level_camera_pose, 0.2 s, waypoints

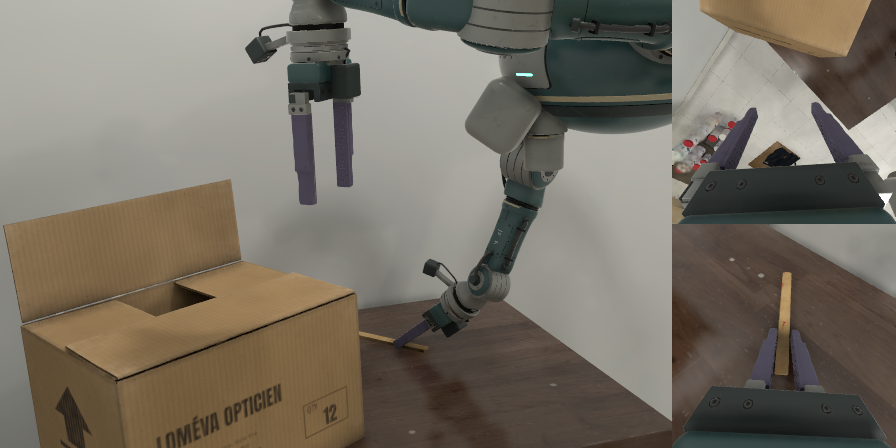R 98 576 1378, -62 62 48, 61 0 80, 20. L -20 165 857, -1 100 2, 45 -2 89, 80. Camera 590, -1 24 97, 100 6 0
R524644594438562548561500580020 L495541464499600502545498589080

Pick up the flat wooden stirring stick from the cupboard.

R524644595437562547560500580000
